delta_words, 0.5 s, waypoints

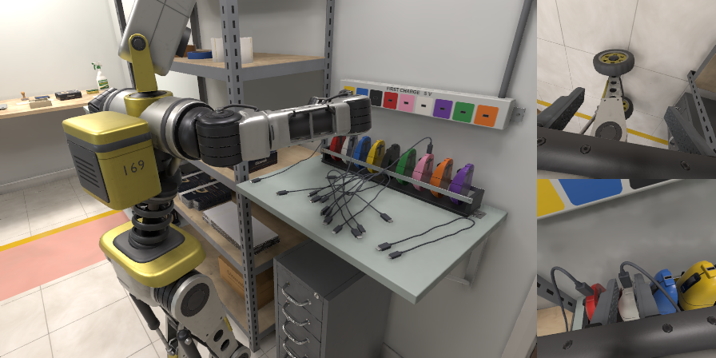R 283 339 1097, 68 50 54, 62 1 -79, 23. L -459 886 1010, 9 92 -38, 80 16 58, 110. Base. Camera 1408, -1 43 90, 100 3 0

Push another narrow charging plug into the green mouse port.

R left 15 up 10 near 15 tipaway 0 L left 1 away 1 B499500500
